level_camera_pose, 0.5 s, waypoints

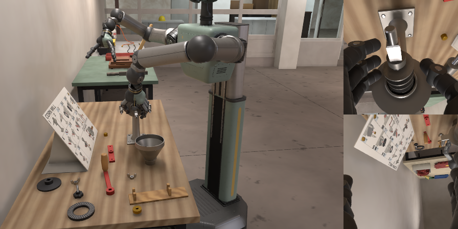R -389 298 1669, -9 66 -75, 99 1 -11, 126, tips 0 -75 145, 23 74 147, 0 74 147, -23 74 147. L -170 501 1339, -9 88 47, -99 -10 -1, 51, tips 0 35 144, 23 -34 147, 0 -34 146, -23 -34 146. Base. Camera 696, 0 36 93, 100 -1 0
R403575667491566425599501489126t500500500i500500500m500500500r500500500 L457625585491588547401490499051t500500500i500500500m500500500r500500500 B500500500

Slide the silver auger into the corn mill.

R403574667 L460624574495594534401500487034t500490500i500505499m500507500r500511500
